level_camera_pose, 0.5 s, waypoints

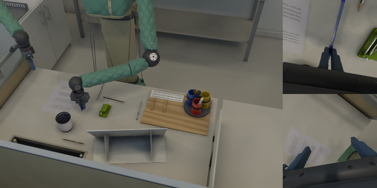R -771 1300 1540, 0 100 0, -48 0 88, 110. L -422 1470 1292, 3 100 -3, 98 -4 -20, 8. Base. Camera 1519, -2 72 69, 100 3 0
R307825635500600500452500588110 L395867573503600497598496480008 B500500500

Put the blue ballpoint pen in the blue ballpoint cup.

L443849576518591463598480501000
